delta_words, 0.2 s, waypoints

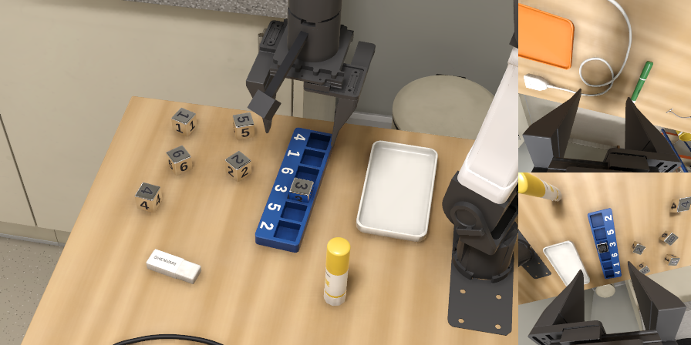R 35 700 705, -1 100 2, -96 -1 29, 75. L -203 709 97, -6 100 5, -13 4 -99, 75. Camera 823, -1 74 67, 100 2 0

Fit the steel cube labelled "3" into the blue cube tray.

R right 2 near 1 tipaway 0 L right 0
